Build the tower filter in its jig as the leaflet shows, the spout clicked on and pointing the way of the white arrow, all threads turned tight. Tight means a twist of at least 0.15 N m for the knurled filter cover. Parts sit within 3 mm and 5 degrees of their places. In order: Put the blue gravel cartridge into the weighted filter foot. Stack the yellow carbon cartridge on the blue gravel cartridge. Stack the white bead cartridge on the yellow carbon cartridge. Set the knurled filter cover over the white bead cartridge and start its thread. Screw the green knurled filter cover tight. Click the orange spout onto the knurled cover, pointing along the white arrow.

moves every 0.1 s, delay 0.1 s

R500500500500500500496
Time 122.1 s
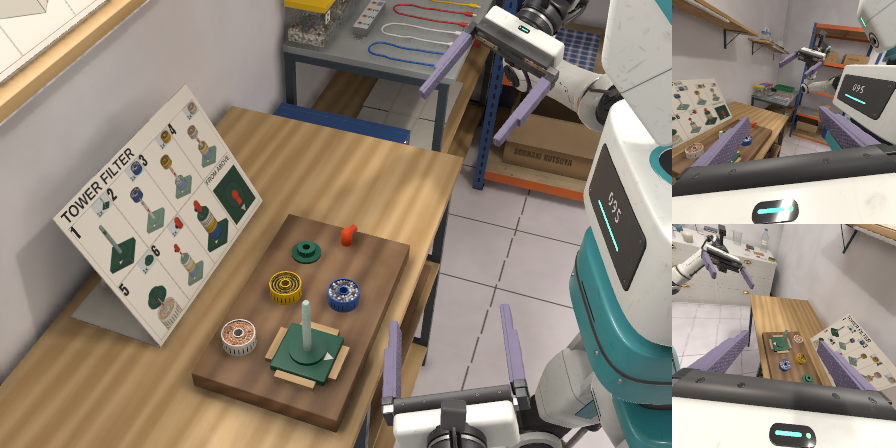C543 R544661483437550440426484565128e592688567 L533678400508507599595469495128e586720326

R494504497
R486510492499500498488
R476518486498500497500
R467525480498500498480
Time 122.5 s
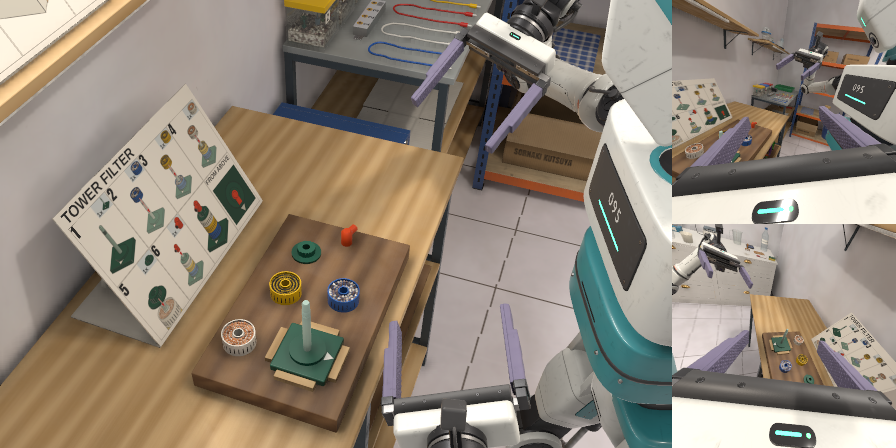C543 R538665479438551440425487565116e592689566 L533678400508507599595469495128e586720326

R463530479499505497500e477512486
R463531480502512495500e459508479
R463531481504517493492e449500471
R462532482505520490500
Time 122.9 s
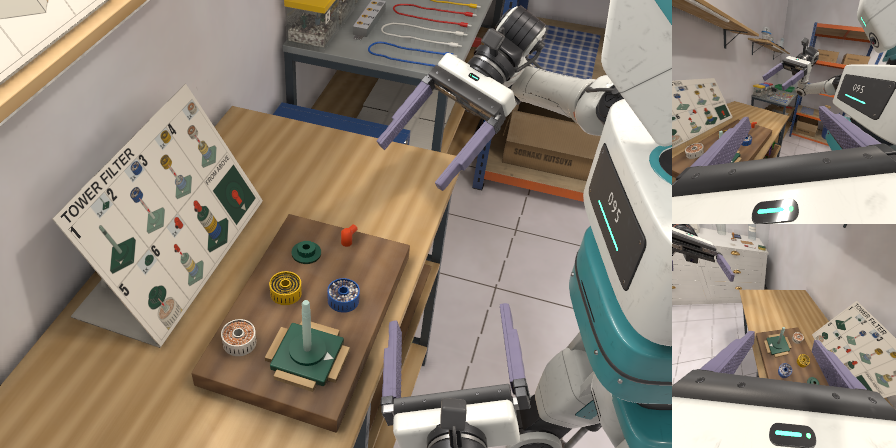C543 R521679470435557450435491575100e576692557 L533678400508507599595469495128e586720326

R462533483505523488491
R463535483505524487500e452490457
R465535482504523487493e462482464
R467535483503521487500e470476470
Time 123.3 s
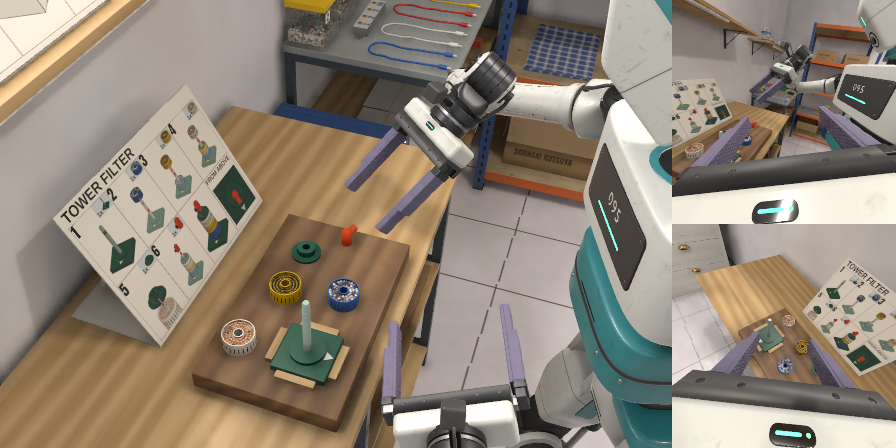C543 R505694463435573478462495592084e555687540 L533678400508507599595469495128e586720326

R473532486501516489496e480483477
R482525491499511492500e489496483
R490516495498506495500
R496507498498502497500
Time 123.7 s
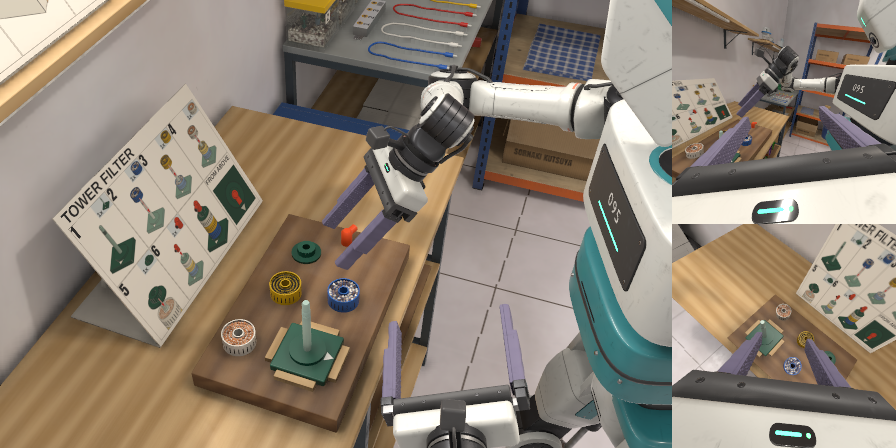C543 R496706458443581489479499598080e549684532 L533678400508507599595469495128e586720326

hold
hold
R502511505
R503523511
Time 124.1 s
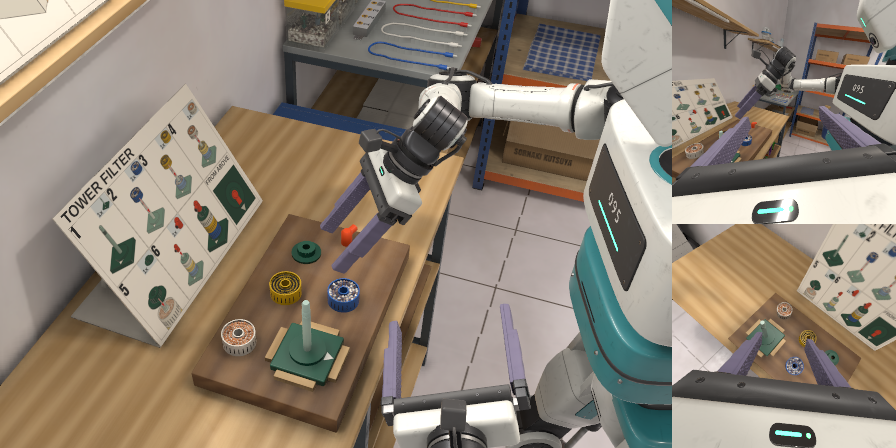C543 R496708459444582488479500598080e550685533 L533678400508507599595469495128e586720326

R504534517
R506543520
R506548521500501499500
R505548519
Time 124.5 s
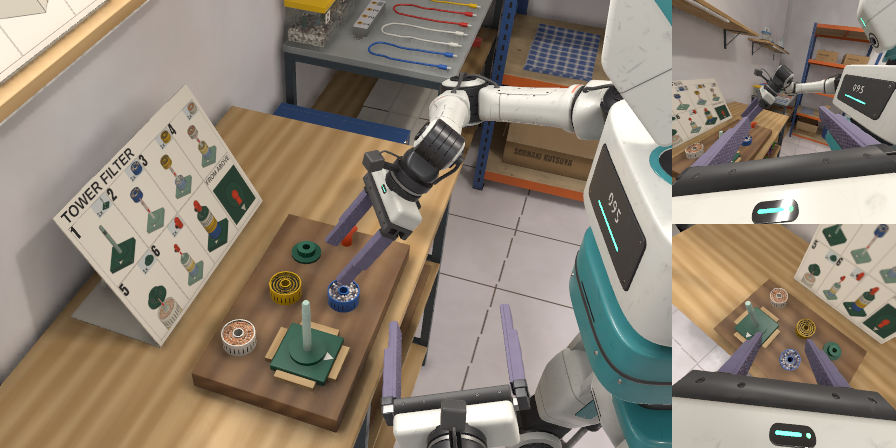C543 R499726467444582488480500598080e560693542 L533678400508507599595469495128e586720326

R504542515
R503534510
R502520506
R501508502
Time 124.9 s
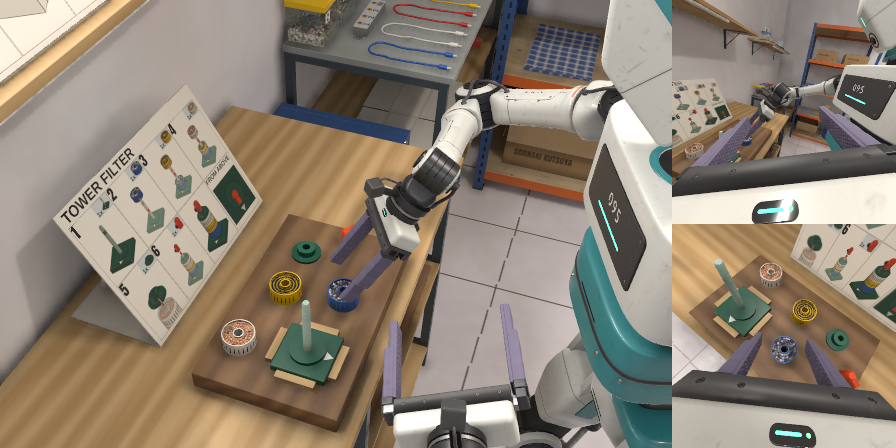C543 R500741472444582489480500598080e567699547 L533678400508507599595469495128e586720326

R500502500
hold
hold
R499506501
R499514501
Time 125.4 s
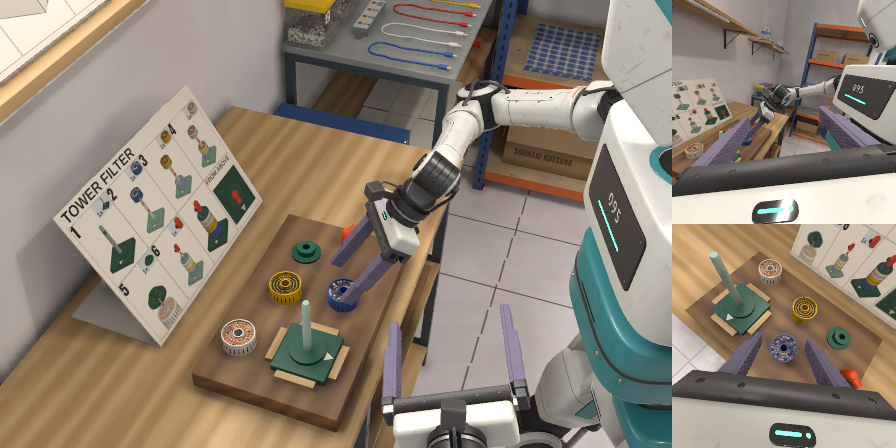C543 R500741472444582489480500598080e568699547 L533678400508507599595469495128e586720326

R499518501
R499519501
R500517500
R501514500
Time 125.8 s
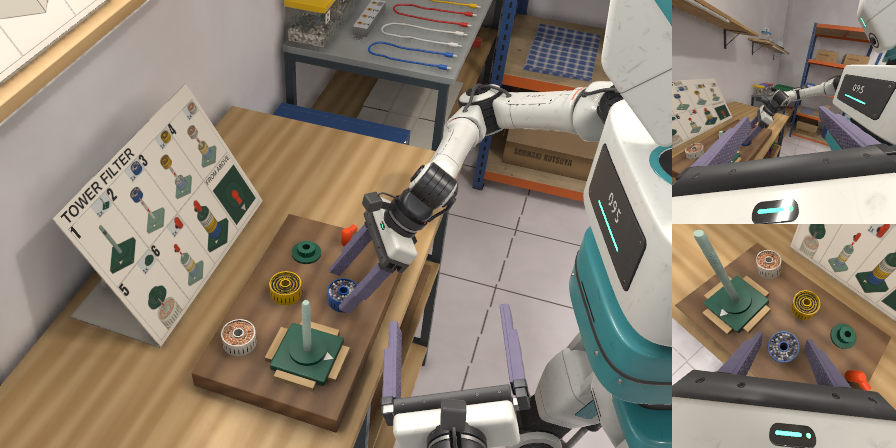C543 R499749472444582489480500598080e570702547 L533678400508507599595469495128e586720326

R500507500
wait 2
R500500500500500500460
R500500500500500500460
R500500500500500500460
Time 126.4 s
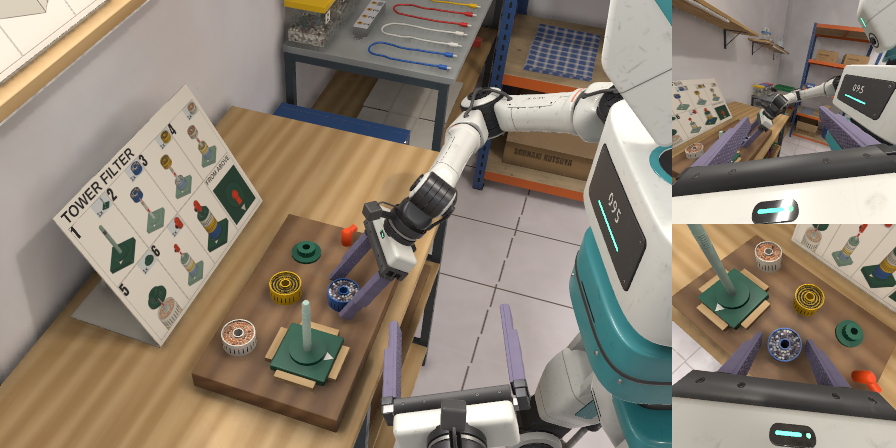C543 R499752472444582489480500598080e570703547 L533678400508507599595469495128e586720326

hold
R500500500500500500460
R500500500500500500490
R500500500500500500490
R500500500500500500490
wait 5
R499490499
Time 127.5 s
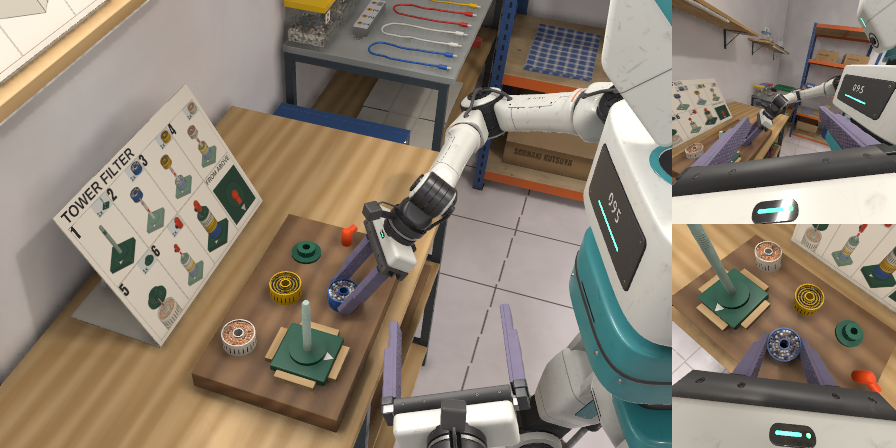C543 R499752472444582489480500598056e570703547 L533678400508507599595469495128e586720326

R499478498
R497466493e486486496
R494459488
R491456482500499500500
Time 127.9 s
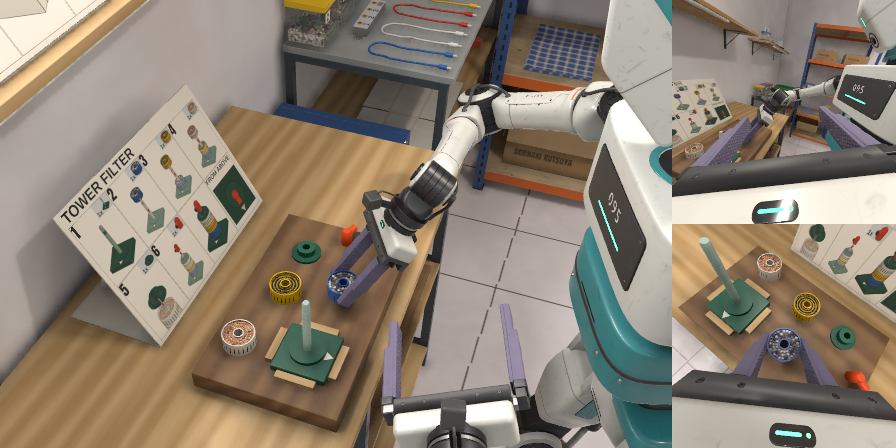C543 R499743471444582489480500598056e567700546 L533678400508507599595469495128e586720326

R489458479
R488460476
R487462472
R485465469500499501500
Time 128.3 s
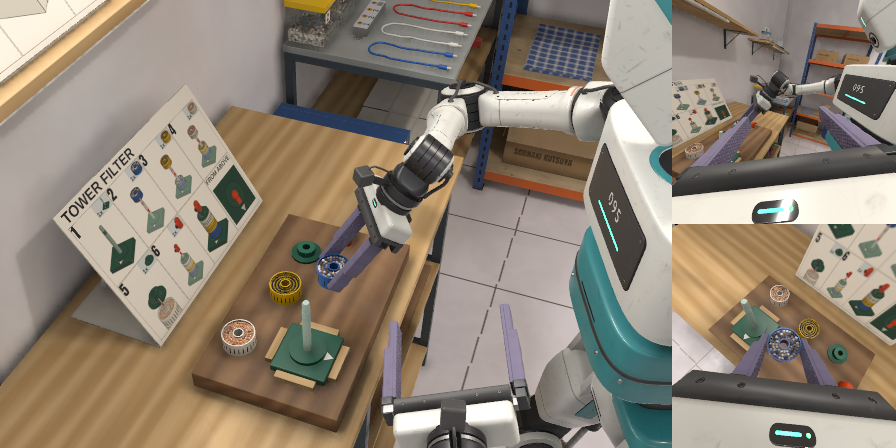C543 R494723461444582488479500598056e553691533 L533678400508507599595469495128e586720326

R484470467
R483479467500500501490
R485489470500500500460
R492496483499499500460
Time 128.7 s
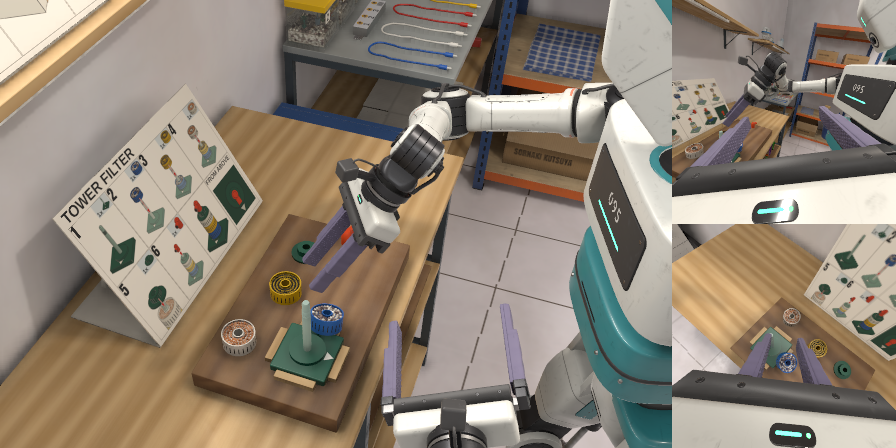C543 R486711446444582488479500598046e544685518 L533678400508507599595469495128e587720326

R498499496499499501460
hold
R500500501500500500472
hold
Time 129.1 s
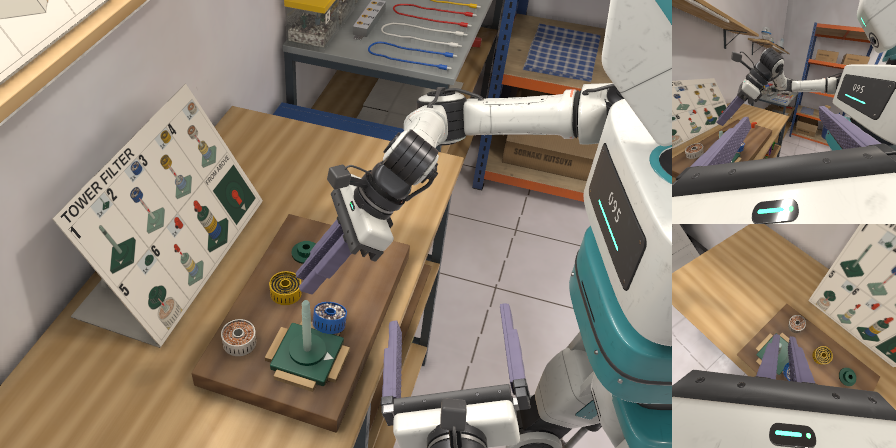C543 R485711444444582487478500598003e544685518 L533678400508507599595469495128e587720326

R500500500500500500517
R503506507500495501500
R507513515499487503540
R510521520497475505540
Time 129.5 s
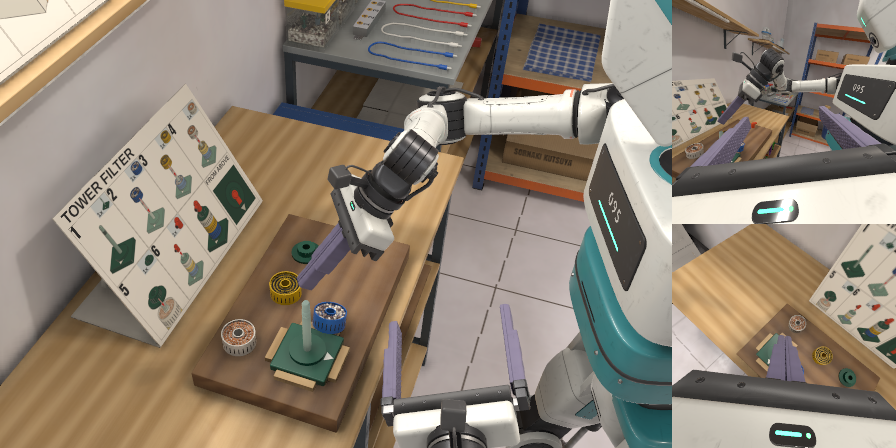C543 R486713446444581484472500596000e547688525 L533678400508507599595469495128e587720326

R513529521496464507540
R513531516495462507540e546513556
R511529510494465506537e537505540
R509529508494468505500
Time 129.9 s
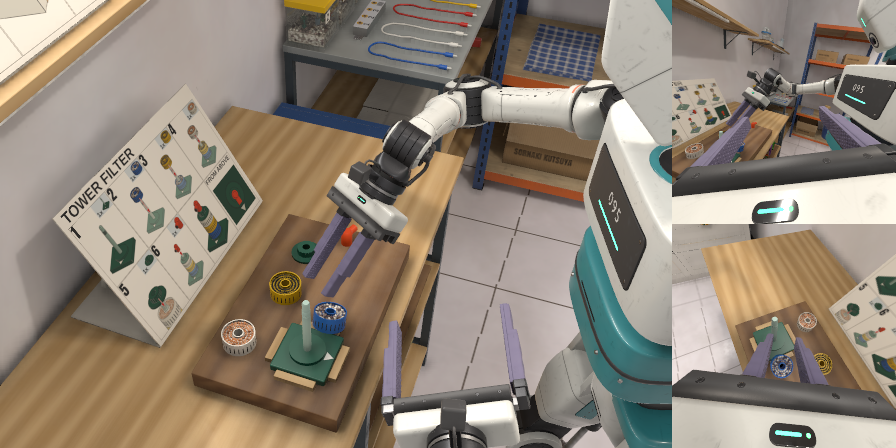C543 R491725453453574452429500570044e565694548 L533678400508507599595469495128e587720326

R507531505494471504500
R505529503495475503500
R503518501497485502500
R501507499498494501500
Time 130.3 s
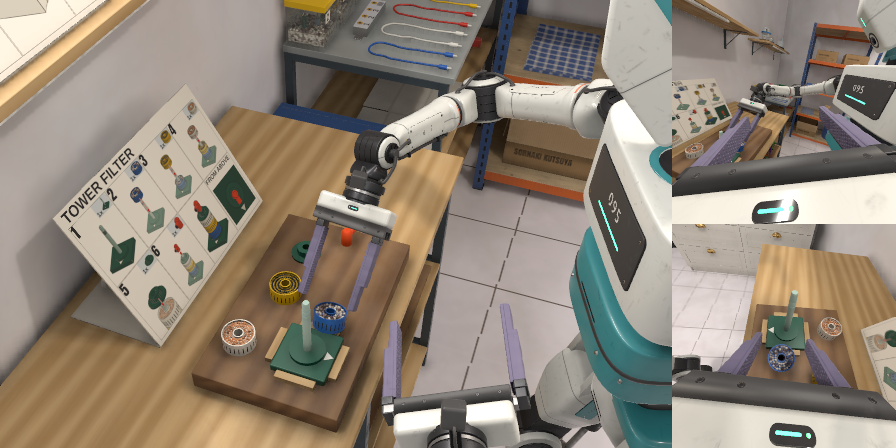C543 R494737456473567431407501537080e570698550 L533678400508507599595469495128e586720326

R501502499
hold
R500500500
hold
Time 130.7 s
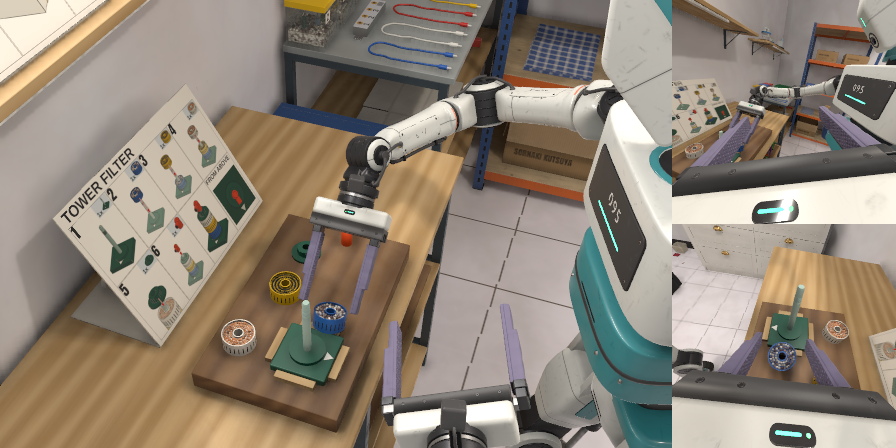C543 R494738455474566430406500534080e570698550 L533678400508507599595469495128e586720326

hold
R500507501
R500514502501500501500
R500519502
R500520502
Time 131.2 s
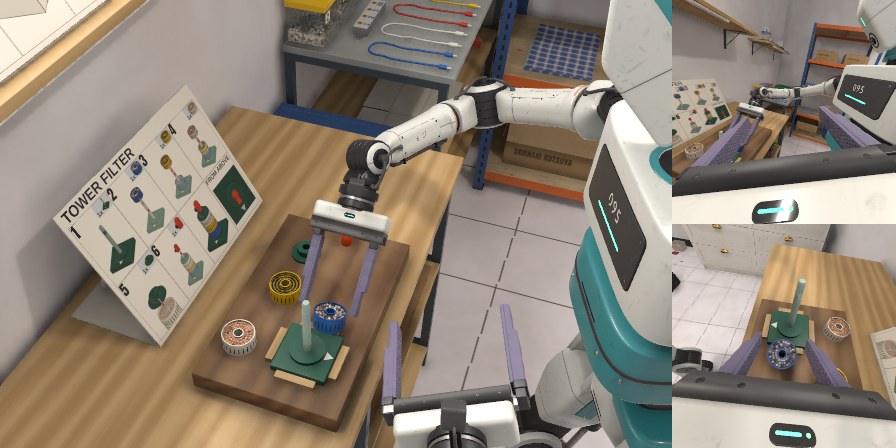C543 R494742456474566430406499534080e571700550 L533678400508507599595469495128e586720326

R500518501
R500514500
R500509501
hold
